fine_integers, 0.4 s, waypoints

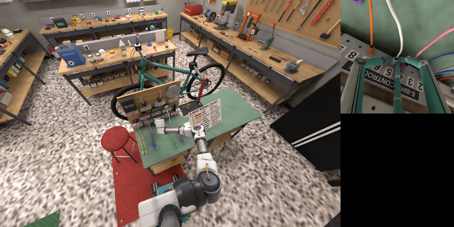R 745 -88 43, 61 3 -79, -6 100 0, 4, tips 0 -19 198, 6 -1 200, 0 1 198. Base. Camera 9 -30 1167, 57 -17 -80, -30 -95 -1
74543,-8825,4300,-695,24792,244,437,0,-1858,19764,590,-60,19991,-29,122,19831,0,0,0

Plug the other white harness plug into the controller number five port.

74956,-8656,4600,-770,24691,287,4493,0,818,18786,-3498,-1962,17593,3265,-1859,17691,9,0,2
